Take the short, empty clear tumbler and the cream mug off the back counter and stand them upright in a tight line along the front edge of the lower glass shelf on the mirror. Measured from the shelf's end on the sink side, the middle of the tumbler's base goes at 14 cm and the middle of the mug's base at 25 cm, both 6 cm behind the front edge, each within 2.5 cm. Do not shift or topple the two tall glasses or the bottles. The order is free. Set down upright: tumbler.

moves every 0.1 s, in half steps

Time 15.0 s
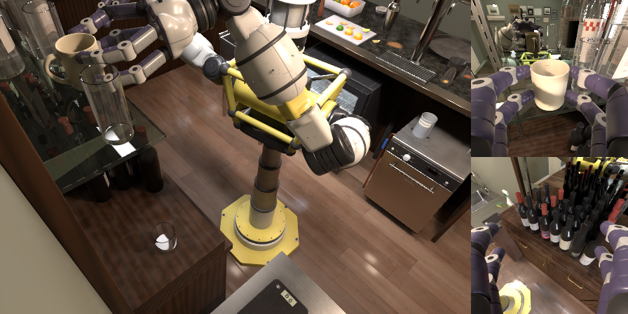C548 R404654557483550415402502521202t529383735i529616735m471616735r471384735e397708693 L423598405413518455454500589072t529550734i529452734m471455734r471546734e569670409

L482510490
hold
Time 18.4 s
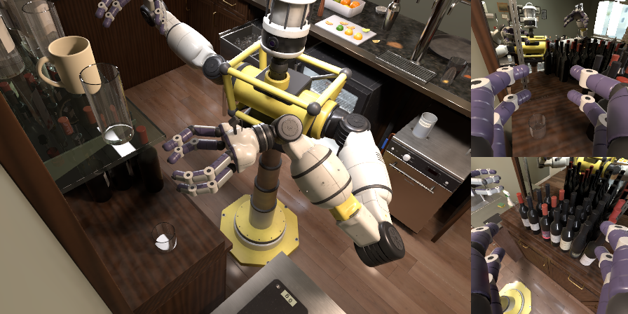C548 R404654557484549415402502520202t529383735i529616735m471616735r471384735e396709693 L463684399407512465465500594082t530554735i529446735m471446734r471554735e621741372

L515606475500506500500
L515606475
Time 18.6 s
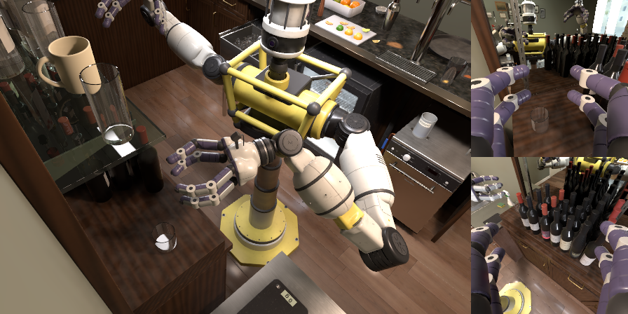C548 R404654557483549415402502520202t529383735i529616735m471616735r471384735e396709693 L465692397407512466466500594082t530554735i529446735m471446734r471554735e628749373

L517610474500504500500
L515608475500504500500
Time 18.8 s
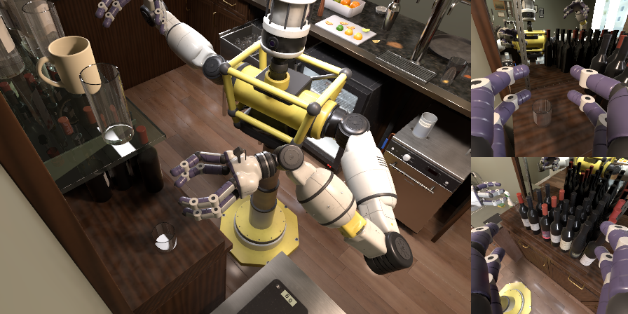C548 R404654557483549415402502520202t529383735i529616735m471616735r471384735e396709693 L467706394406511468468500595082t530554735i529446735m471446734r471554735e635758374

L516608476500506500500
L514608477
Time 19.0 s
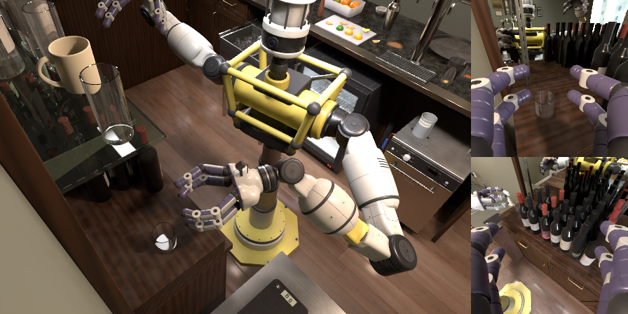C548 R404654557484549415402502520202t529383735i529616735m471616735r471384735e396709693 L468717392405511470470500595082t530554735i529446735m471446734r471554735e642766376

L513610478500502500500e564560524
L510606485500502500500
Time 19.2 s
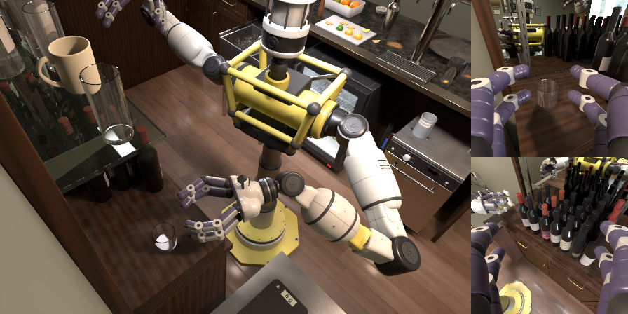C548 R404654557483549415402502520202t529383735i529616735m471616735r471384735e396709693 L470730389405511471471500596082t530554735i529446735m471446734r471554735e649773379

L506598491500502500500
L504580495
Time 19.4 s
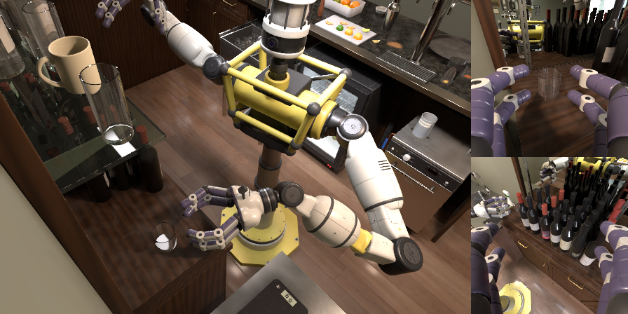C548 R404654557483549415402502520202t529383735i529616735m471616735r471384735e396709693 L470740388405510472472500596082t530554735i529446735m471446734r471554735e654779382

L501556497
L500530500
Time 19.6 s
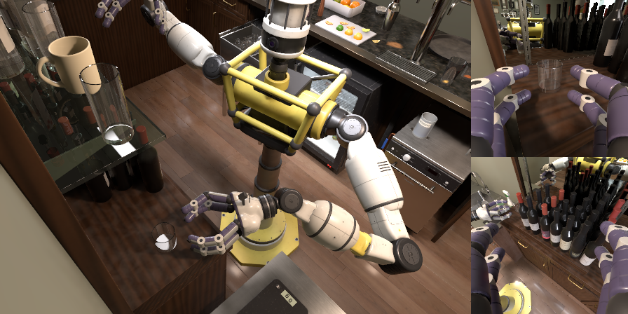C548 R404654557483549415402502520202t529383735i529616735m471616735r471384735e397709693 L471745388405510472472500596082t530554735i529446735m471446734r471554735e656783384

hold
L500500500
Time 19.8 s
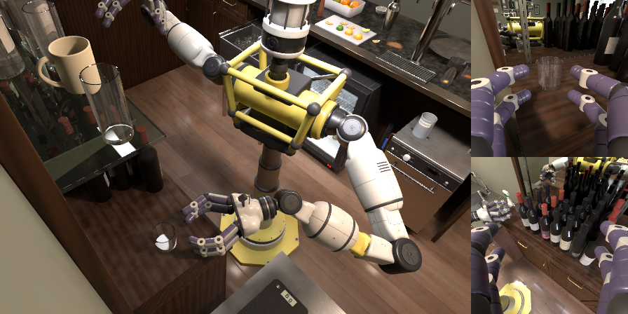C548 R404654557483550415402502520202t529383735i529616735m471616735r471384735e397708693 L471748388405510472472500596082t530554735i529446735m471446734r471554735e657784384

hold
L497500499t500504500i500496500m500496500r500504500
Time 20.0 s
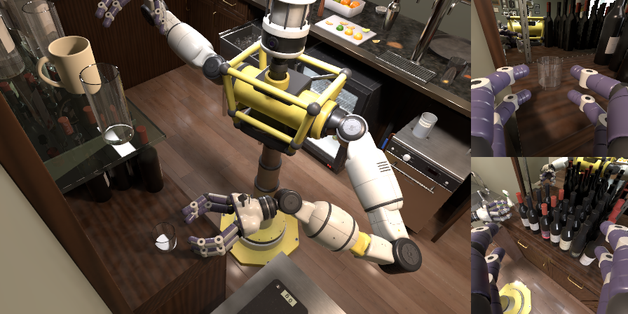C548 R404654557483550415402502520202t529383735i529616735m471616735r471384735e397708693 L471748388405510472471500596082t530554735i529446735m471446734r471554735e656784384

L486500497
L474502492m500497500
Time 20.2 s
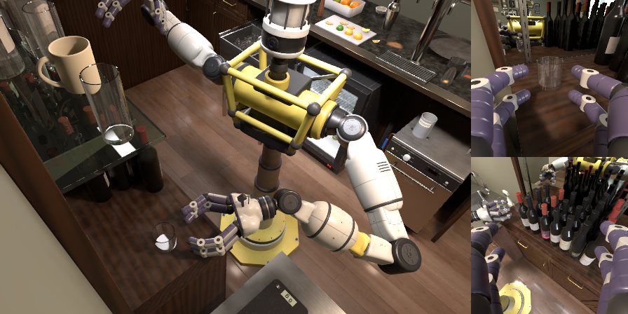C548 R404654557483550415402502520202t529383735i529616735m471616735r471384735e397708693 L470748388405511471471500596087t530557734i529444735m471443734r471556734e655784384

L458506488
L448506484e454506493
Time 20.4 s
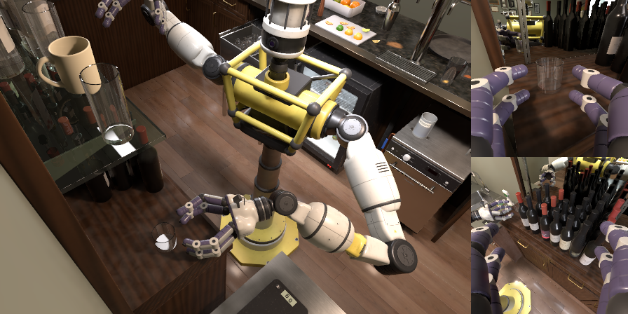C548 R404654557483550415402502521202t529383735i529616735m471616735r471384735e397708693 L465748386405511472471500596089t530558734i529443735m471443734r471557734e651784383

L450506486
L455504487
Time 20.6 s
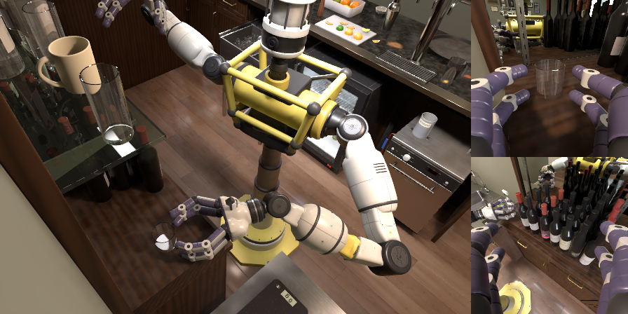C548 R404654557483550415402502521202t529383735i529616735m471616735r471384735e397708693 L459749385405511472472500596089t530558734i529443735m471443734r471558734e646785382

L465504488
L473502491
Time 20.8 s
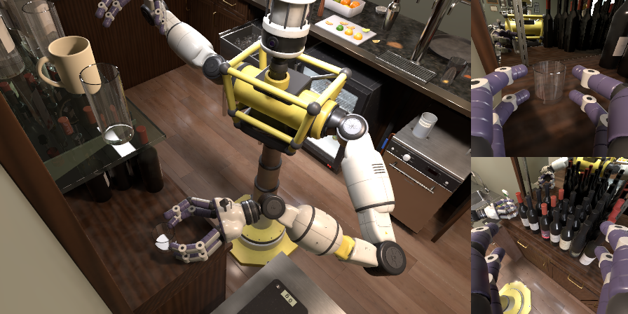C548 R404654557483550415402502521202t529383735i529616735m471616735r471384735e397708693 L455749384405511472472500596089t530558734i529443735m471443734r471558734e641785382

L488502496
hold
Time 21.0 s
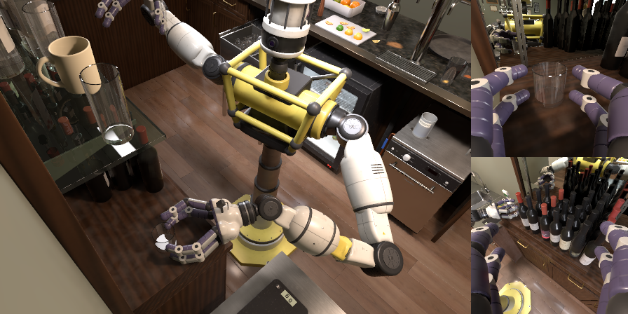C548 R404654557483550415402502521202t529383735i529616735m471616735r471384735e397708693 L453750383405511472472500596089t530558734i529443735m471443734r471558734e640786382

hold
hold
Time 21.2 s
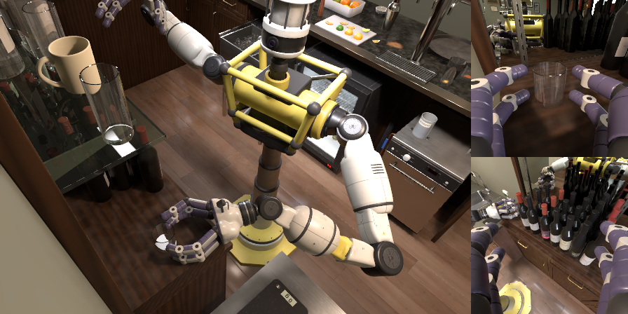C548 R404654557483550415402502520202t529383735i529616735m471616735r471384735e396708693 L454750383405511472471500596089t530558734i529443735m471443734r471558734e640786382

Lt500495500i500505500m500505500r500495500
hold
Lt500495500i500505500m500505500r500495500
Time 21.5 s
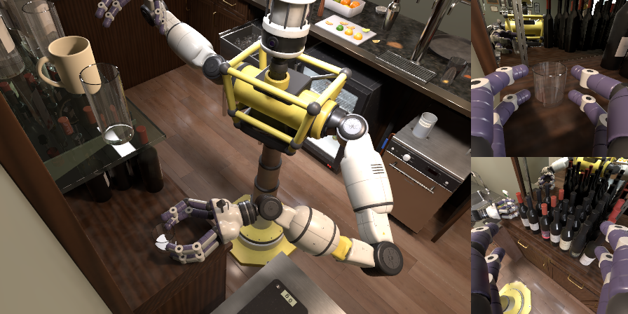C548 R404654557483550415402502520202t529383735i529616735m471616735r471384735e396708693 L454750383405511472471500596083t530554735i529446735m471446734r471554735e640786382

Lt500495500i500505500m500505500r500495500
Lt500495500i500505500m500505500r500495500
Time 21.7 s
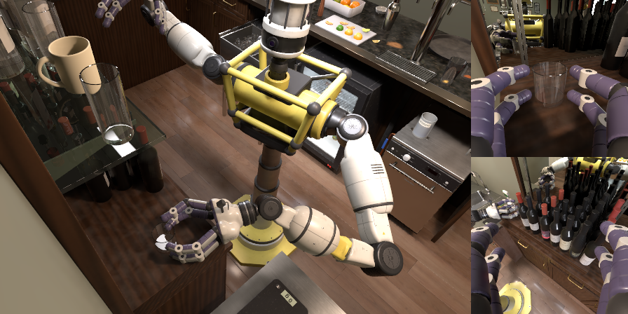C548 R404654557483550415402502520202t529383735i529616735m471616735r471384735e396708693 L454750383405511472471500596078t530552735i529448735m471448734r471552735e640786382

Lt500495500i500505500m500505500r500495500
Lt500495500i500505500m500505500r500495500
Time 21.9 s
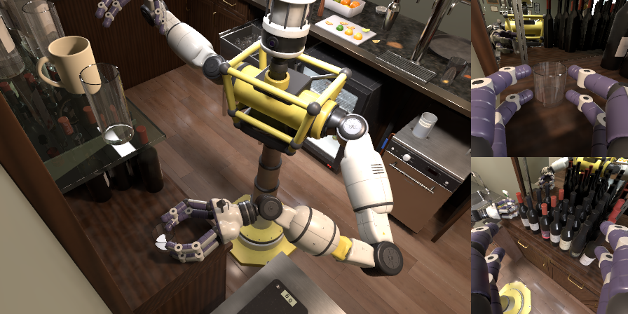C548 R404654557483550415402502520202t529383735i529616735m471616735r471384735e396708693 L454750383405511472471500596072t530549735i529451735m471451734r471549735e640786382

Lt500495500i500505500m500505500r500495500
Lt500499500i500505500m500505500r500495500
